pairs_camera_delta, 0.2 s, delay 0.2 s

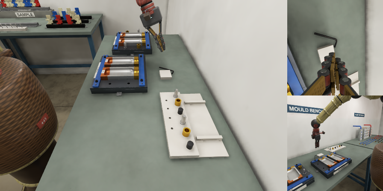R 96 -248 776, 40 79 47, 90 -26 -35, 0. Camera 481, -1 -74 -67

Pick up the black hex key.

position x=+15 y=+11 z=+24 rotation rx=-5.0 ry=-29.2 rz=-8.0 grip=+16
